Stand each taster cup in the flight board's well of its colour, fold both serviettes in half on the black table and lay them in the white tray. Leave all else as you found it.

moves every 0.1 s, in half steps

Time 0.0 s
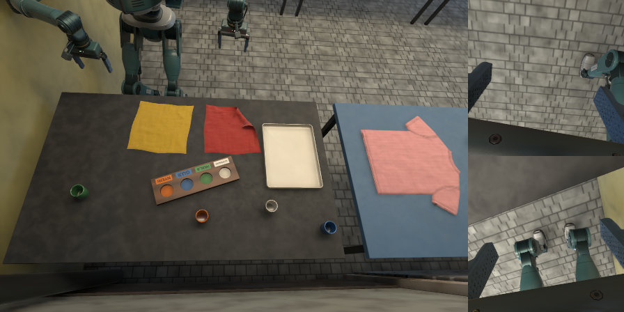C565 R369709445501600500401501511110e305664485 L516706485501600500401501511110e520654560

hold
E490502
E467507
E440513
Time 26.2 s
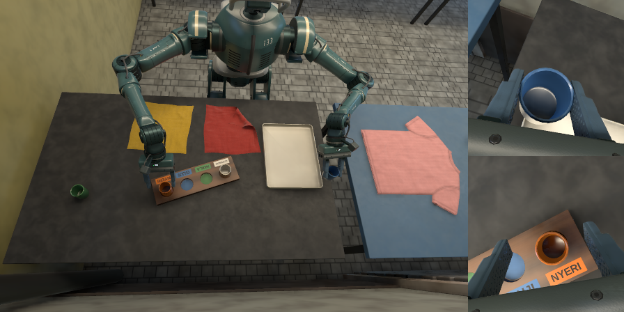C565 R452717317504587450400500492078e417673413 L616715332511566426401500486047e654692431

L499508520
hold
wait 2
L500500500
B500499500
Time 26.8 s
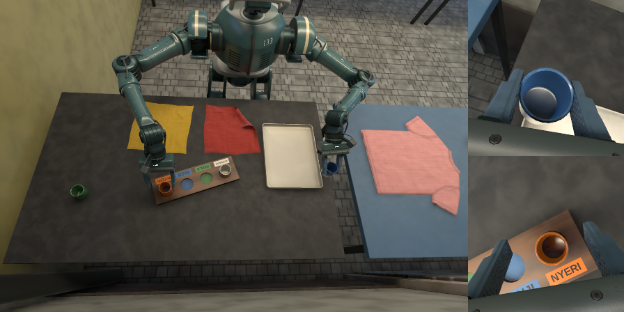C565 R452717317504587450400500492078e417673413 L616716334511567426401500486047e655692433

B501494500
B501488499
B502481499
B502476498
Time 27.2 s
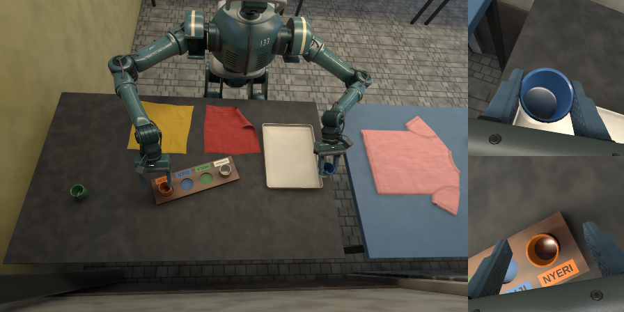C565 R447717316504587450400500492078e412673412 L612716334511567426401500486047e651692432

B502471498
B503468498
B503465498
B503464498
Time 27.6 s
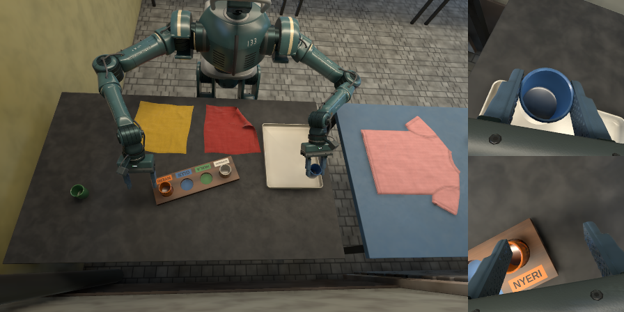C565 R433717315504587450400500493078e399673412 L597716332510567426401500486047e637692430

B503465498
B503466498
B503469498
B502472498
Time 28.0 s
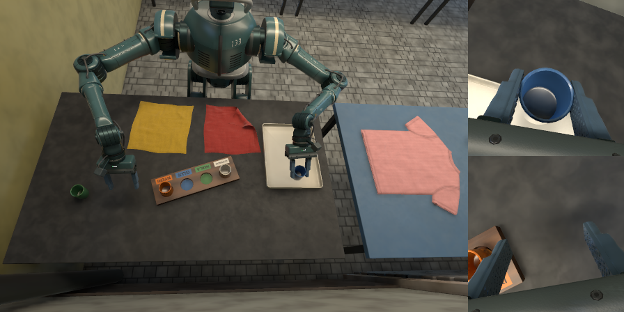C565 R417717314503587450400500493078e384673411 L582716329510567426401500487047e622692428

B502477499
B501483499
B501489499
hold
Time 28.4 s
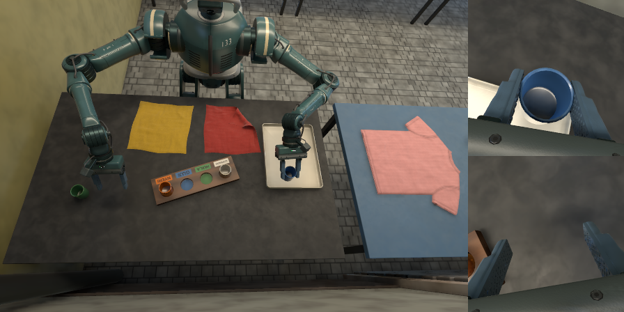C565 R408717314503587450400500494078e376673411 L573716328510567426401500487047e614692427

hold
hold
hold
hold
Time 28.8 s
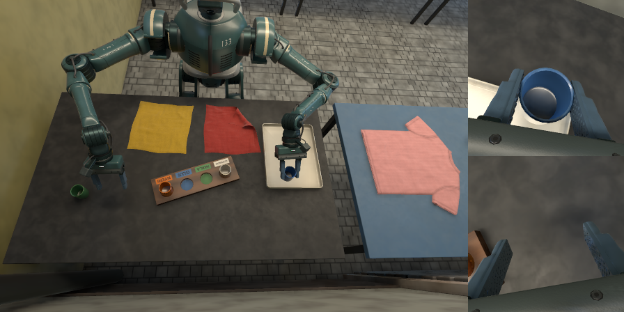C565 R408717314503587450400500494078e376673410 L573716328510567426401500487047e614692427

R482504502502510500500 L470500508
R462506506506522498500 L438502515
R446510507508530498500 L410504519500502500500
R440512507508534498500 L400504523
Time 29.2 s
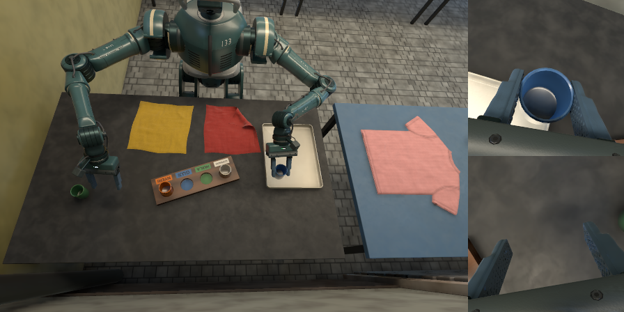C565 R402718315497588453400501507078e375673411 L562717331509567426401500488047e610695422

R440514509508536498500 L396504525
R440516509508536496500 L396502525500502500500e449516445
R440518509508536498500 L396502523e443514445
R440520509508536498500 L398504523e435514445
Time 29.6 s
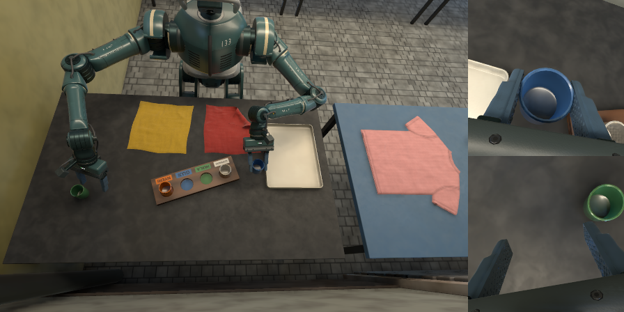C565 R389721317488591461406502533078e375673411 L540717336509567426401500489047e599699410

R434526511508536498500 L396504525
R430532511508534498500 L396504525500502500500
R438530509508530498500 L396504523
R456524507506522498500 L398504523
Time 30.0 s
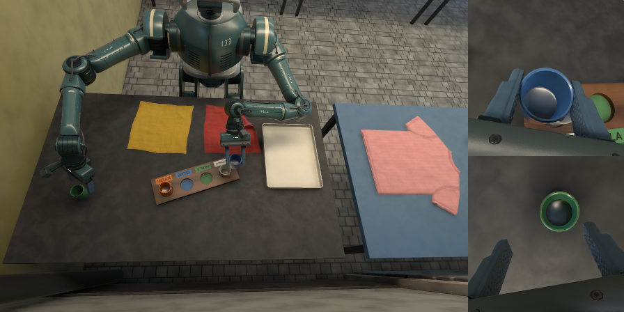C565 R375727319481593470417501555078e376675410 L517718341508567426401500489047e583702400

R476514504504512500500 L398504523500502500500e410504463
L396504525e408500467
R500500500500500500500 L396502525500502500500e406498473
L396504525
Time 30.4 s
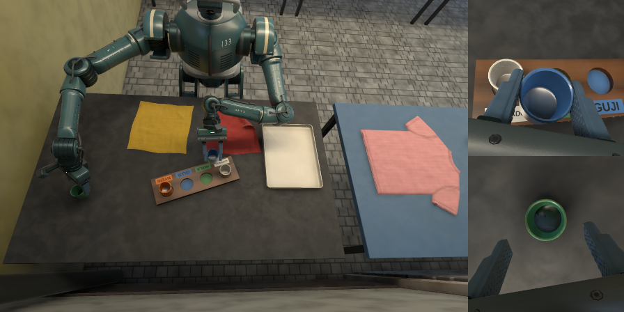C565 R372729319480594473420500560078e376676409 L495719346507567426400500490047e563703392

L398508523500502500500
L398514525
L402522523500502502500
L408530521e420504509
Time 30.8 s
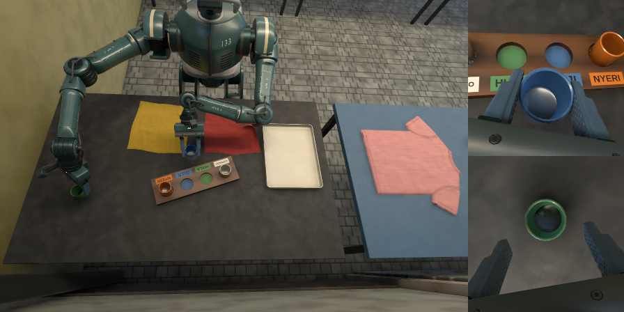C565 R372729319480594473420500560078e376676410 L474722351507567426400500491047e542704392

L428530517
L448524513500502500500
L474516508
hold
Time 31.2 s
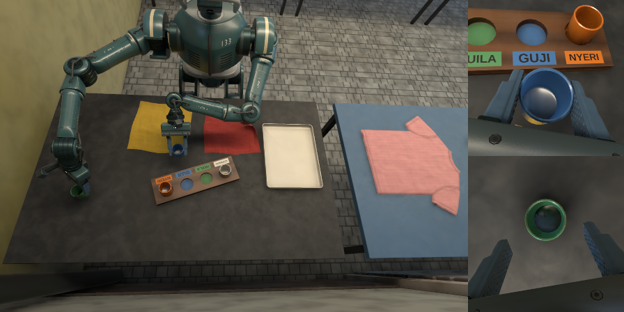C565 R372729319480594473420500560078e376675410 L462727353506567426400500492047e532705394

hold
hold
hold
R488512488 L506500478
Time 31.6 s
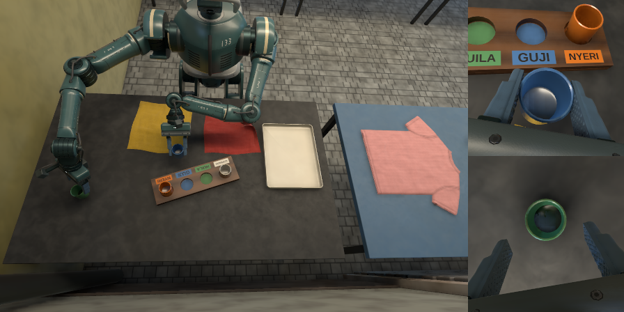C565 R372729319480594473420500560078e376675410 L462727353506567426400500492047e532705394

R478524476500500500497 L515502454
R478536472 L521506434
R482542478 L523508426
R490544488 L523506424e518484490
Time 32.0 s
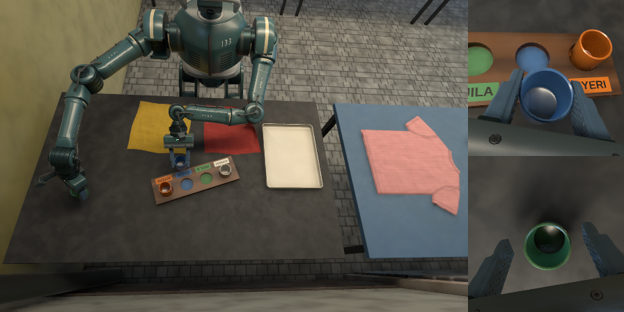C565 R367737314480594473420500560075e381679405 L466729339506567426400500492047e535704393

R496538496 L523506424
R500522500 L523506430
L519508440
L513512458
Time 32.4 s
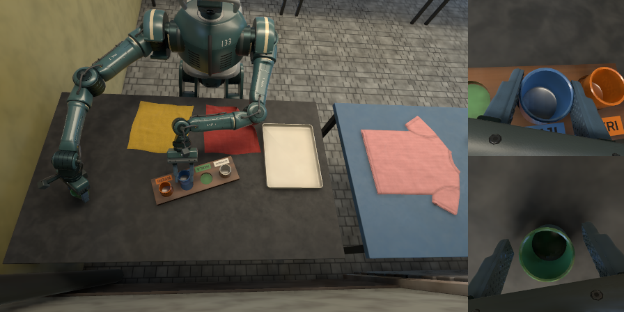C565 R367741314480594473420500560075e382681404 L471730325506567426400500492047e537702391

L506518476
L502524492
L500526500
R500500500 L500526502
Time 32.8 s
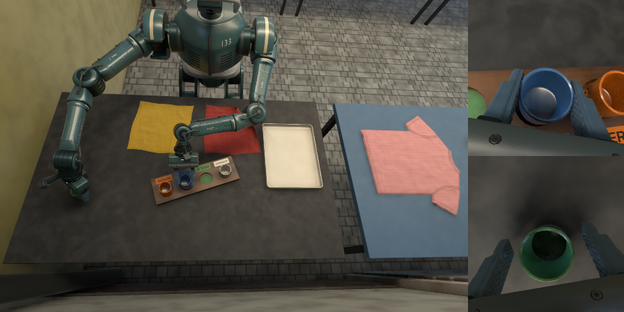C565 R367741314480594473420500560075e382681404 L471735323506567426400500492047e537703392

L500524500
L500516500
hold
hold
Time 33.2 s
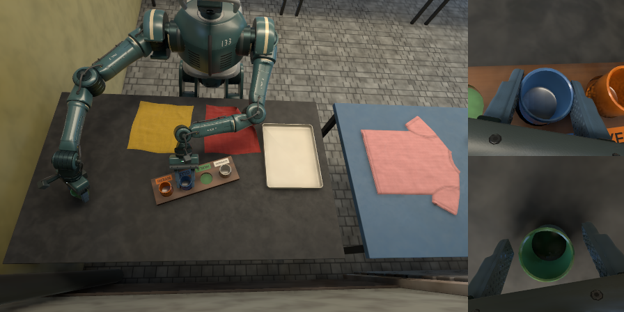C565 R367741314480594473420500560075e382681404 L471738323506567426400500492047e537705393

R500500500500500500497
hold
R500500500500500500497
hold
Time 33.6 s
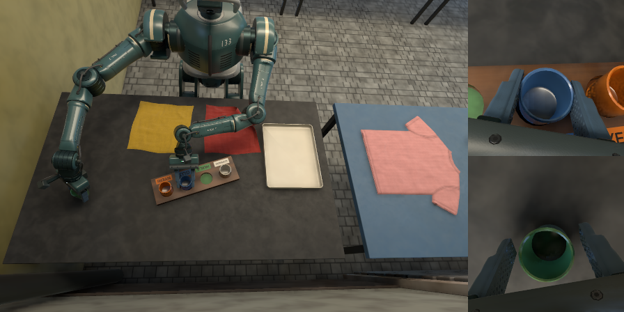C565 R367741314480594473420500560069e382681404 L471738323506567426400500492047e537705393

R500500500500500500497
hold
R500500500500500500497
hold
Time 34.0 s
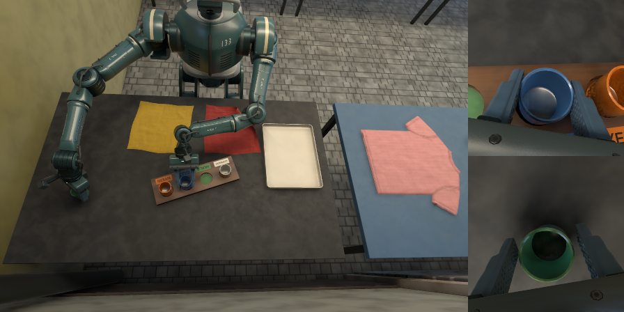C565 R367741314480594473420500560063e382681404 L471738323506567426400500492047e537705393

R500500500500500500497
hold
R500500500500500500497
hold
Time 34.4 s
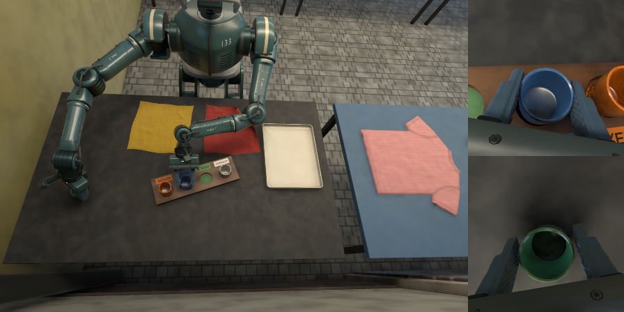C565 R367741314480594473420500560057e382681404 L471738323506567426400500492047e537705393

R500500500500500500497
hold
R500500500500500500497
hold
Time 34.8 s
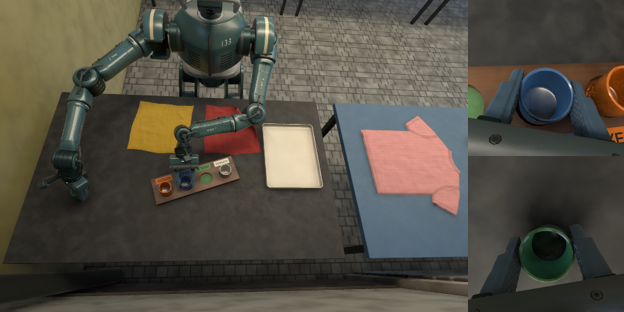C565 R367741314480594473420500560051e382681404 L471738323506567426400500492047e537705393

R500500500500500500497
hold
R500500500500500500497
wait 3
L500500500500500500517
hold
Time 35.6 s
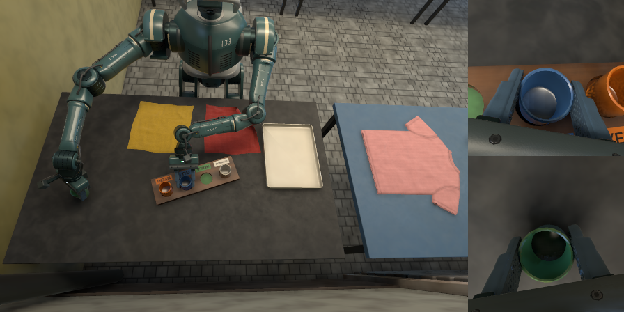C565 R367741314480594473420500560048e383681404 L471738323506567426400500492053e537705393

hold
hold
hold
hold
R500486500 L500486500
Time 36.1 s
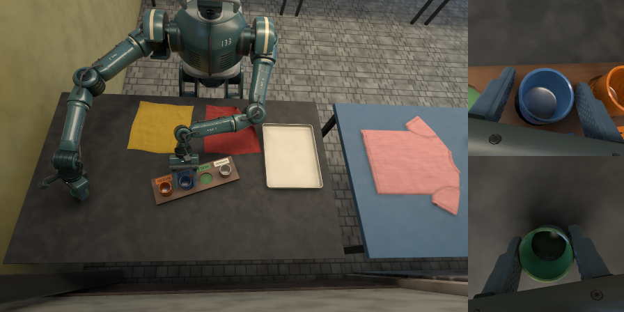C565 R367741314480594473420500560048e383681404 L471738323506567426400500492064e537705393

R500462500 L500462500e502478490
R504432502 L506440504502502500500
R510408504 L516430512504506496500
R532416508500494500500 L530440524506514494497
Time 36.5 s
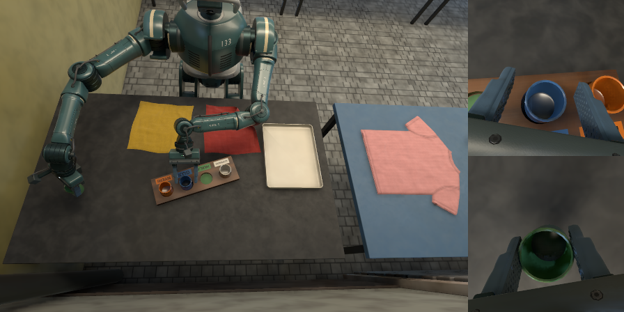C565 R369726314480594472419500559048e381676405 L473725325504568427400502496064e540700390

R570448519500484500500 L542464537510524490500
R596480527500478500500 L551484545512530488497
R606494529500476500500 L555492549514532486500e582490501
R608496529500476500500 L557494551516532486497e580490505
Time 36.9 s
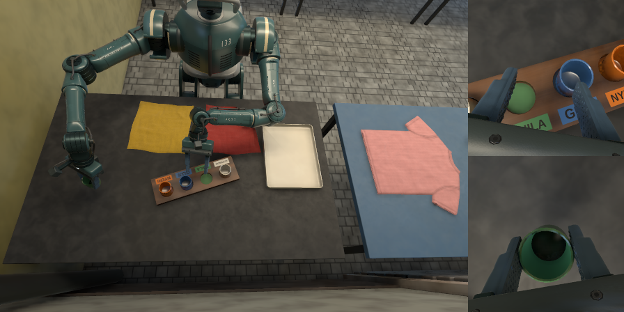C565 R389721320484594469411500546048e377673409 L484721335495575433402510518057e555698390

R608498529500478500500 L557494551516532486500e574490509
R608498529500478498500 L557494553514532486500
R608498529500476498500 L557492553514532486500
R608498529502476500500e514490486 L559494553516532486497
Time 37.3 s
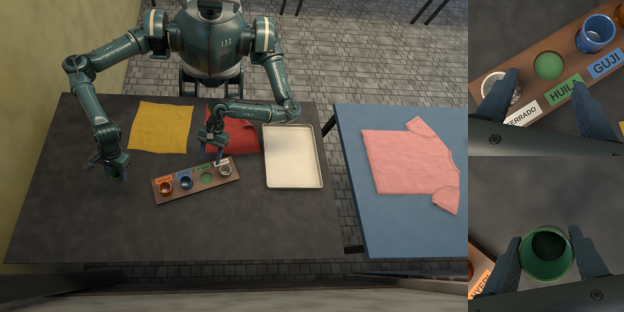C565 R412721326490594467405500530048e377672409 L496719346488582444410516541054e571696392

R606498529502476500500 L559494553516532486500
R608496529500476498500 L559494553514532486496
R606496531500478498500 L559494553514532486500
R606498531500478500500 L559492551516532486500
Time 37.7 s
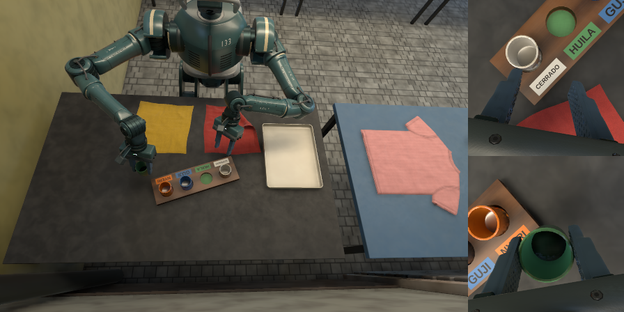C565 R434720333495594466401500514048e381671405 L509718357485589456424518563050e584694397

R608498529500476500500 L559492551516532486500
R608496529500476500500 L559492553514532486497
R608496529500476500500 L559492553514532486500
R608498529500476500500 L561492553516532486497
